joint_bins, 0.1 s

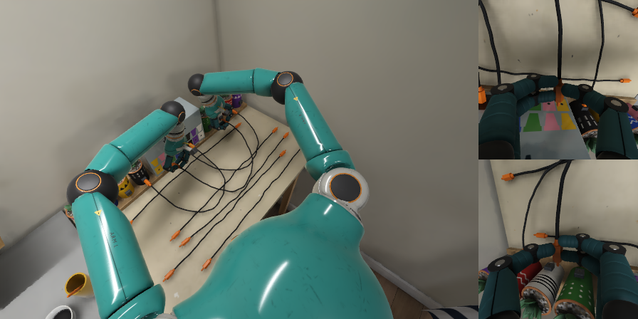R joints 124 53 -102 68 97 -94 -63, 613 -280 102, -8 -37 -92, -22 91 -35, 5, tips 0 -13 130, 12 8 131, -12 10 131. L joints 126 28 -88 68 101 -94 -1, 545 -7 100, -3 20 -98, -39 90 20, 5, tips 0 13 130, 12 -8 132, -12 -10 131. Torso joints 381. Base. Camera 28 99 786, 47 -35 -81, -62 -79 -2

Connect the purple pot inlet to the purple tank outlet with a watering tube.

128 129 128 128 128 128 127 0 128 128 128 128 128 128 128 128 128 128 127 128 126 128 128 128 0 128 128 128 128 128 128 128 128 128 128 128 126 128
